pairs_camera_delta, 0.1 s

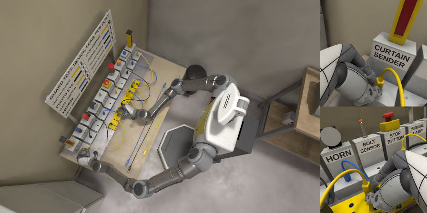R -330 55 1561, -79 43 45, -42 -90 12, 1, tips 16 38 134, 17 62 135, 7 48 68, -11 46 61. L -554 320 1443, -28 -41 87, 95 -23 20, 2, tips 16 -37 134, 17 -61 135, 7 -49 68, -11 -47 60. Base. Camera 1580, 10 -33 -94

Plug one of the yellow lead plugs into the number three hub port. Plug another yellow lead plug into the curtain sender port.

R: position x=-1 y=+0 z=-1 rotation rx=+0.1 ry=-0.2 rz=+0.1 grip=-1 thumb thumb_x=+4 thumb_y=+32 thumb_z=-14 index index_x=+7 index_y=-32 index_z=-16 middle middle_x=+0 middle_y=+0 middle_z=+0 ring ring_x=+0 ring_y=-1 ring_z=+0 | L: position x=+0 y=+0 z=-2 rotation rx=+0.0 ry=-0.2 rz=+0.1 grip=-2 thumb thumb_x=+4 thumb_y=-33 thumb_z=-15 index index_x=+6 index_y=+32 index_z=-17 middle middle_x=+0 middle_y=+1 middle_z=+0 ring ring_x=+0 ring_y=+1 ring_z=+0 | base forward=+0 left=+0 turn_left=+0.0
